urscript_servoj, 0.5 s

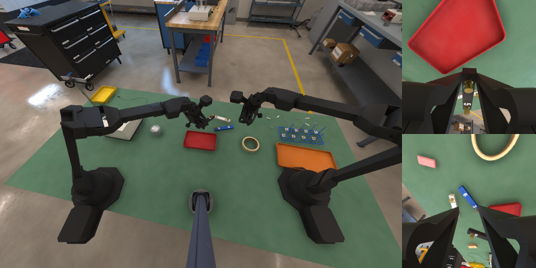R joints 41 -1 109 0 52 -28, 366 -201 996, 26 22 -94, -92 37 -16, 30. L joints 58 29 76 -4 57 12, 364 8 945, 22 -24 -94, 73 68 -1, 19. Head 0 55. Camera -88 0 1508, 57 0 -82, 0 -100 0
servoj([0.7206, -0.0215, 1.9040, -0.0007, 0.9137, -0.4937]) # right
rq_move(140) # right
servoj([1.0087, 0.5031, 1.3201, -0.0664, 0.9898, 0.2171]) # left
rq_move(181) # left
set_head([0.0002, 0.9600])

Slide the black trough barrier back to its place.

servoj([0.7207, -0.0216, 1.9042, -0.0029, 0.9136, -0.8679]) # right
servoj([0.9816, 0.8293, 0.9265, -0.2402, 1.1359, 0.7520]) # left
rq_move(200) # left
